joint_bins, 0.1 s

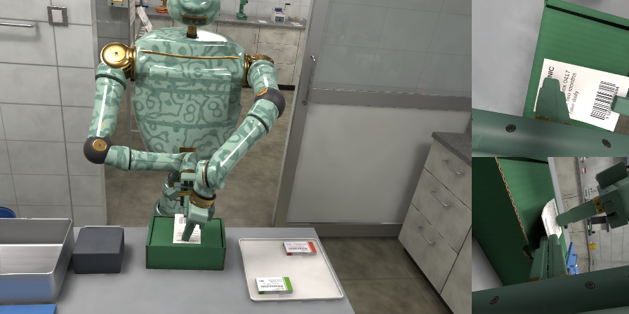R joints 50 13 -100 103 14 -122 53, 445 -11 102, 95 -6 -31, 31 -3 95, 0. L joints 96 -1 -128 56 -67 58 112, 540 -18 98, -2 -26 -96, -100 7 0, 0. Torso joints 402. Base. Camera 1438 -88 822, -87 18 -46, 15 98 10

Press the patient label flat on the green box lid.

128 128 128 128 128 128 128 0 128 128 128 128 128 128 128 0 128 128 128 128
